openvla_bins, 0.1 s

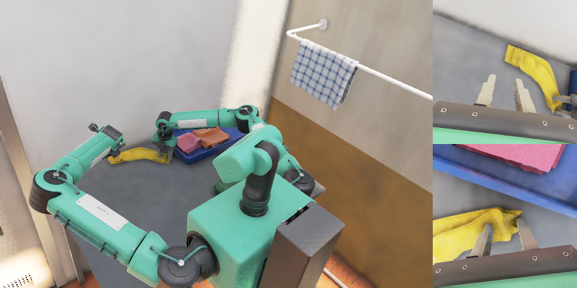R -247 61 1654, -9 78 62, 93 29 -24, 40. L -448 39 1450, -28 31 91, 73 -55 41, 32. Base. Camera 1100, 9 -79 -61

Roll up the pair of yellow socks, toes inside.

127 124 126 128 128 128 94 128 128 128 128 128 128 73 128 128 128
